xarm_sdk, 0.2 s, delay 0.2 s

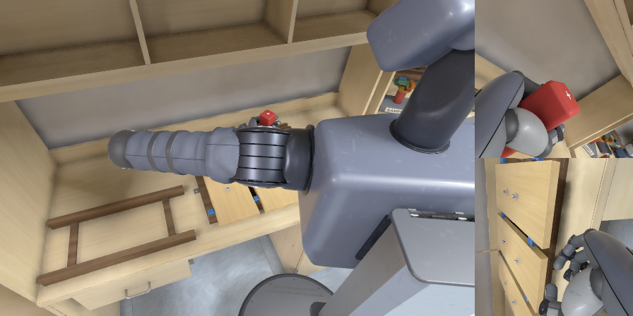R 242 12 854, 32 94 12, 72 -16 -68, 10, tips 18 29 106, 18 65 108, 6 43 74, -10 40 66, -22 39 59. L 468 167 1042, 47 -88 -1, -88 -47 1, 3, tips 15 -38 121, 21 -58 123, 4 -54 121, -12 -57 120, -27 -71 109. Base. Camera -271 243 1624, 69 5 -72, 8 -100 1
right.set_servo_cartesian([242.2, 12.5, 854.5, -80.0, -46.5, -26.2])
right.set_gripper_position(90)
right.move_thumb(17.5, 29.1, 106.3)
right.move_index(17.7, 65.3, 107.8)
right.move_middle(6.2, 43.3, 74.2)
right.move_ring(-9.8, 39.9, 66.1)
right.move_little(-21.7, 39.1, 59.4)
left.set_servo_cartesian([468.1, 167.3, 1041.6, 136.7, -89.0, -18.4])
left.set_gripper_position(30)
left.move_thumb(15.4, -37.8, 120.8)
left.move_index(20.9, -58.2, 122.6)
left.move_middle(4.4, -54.1, 121.2)
left.move_ring(-12.4, -56.9, 120.2)
left.move_little(-27.3, -70.9, 108.6)
base.move(0.0, 0.0, 0.0)

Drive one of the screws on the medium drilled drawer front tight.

right.set_servo_cartesian([242.0, 12.0, 854.7, -80.0, -46.5, -26.2])
right.set_gripper_position(88)
right.move_thumb(17.5, 29.2, 106.3)
right.move_middle(6.1, 43.3, 74.3)
right.move_ring(-9.9, 39.8, 66.0)
right.move_little(-21.2, 39.0, 59.0)
left.set_servo_cartesian([448.5, 272.6, 1040.9, 132.2, -88.9, -4.1])
left.set_gripper_position(4)
left.move_thumb(16.4, -59.1, 112.6)
left.move_index(20.4, -45.4, 118.4)
left.move_ring(-12.2, -55.0, 119.3)
left.move_little(-26.2, -66.2, 108.4)
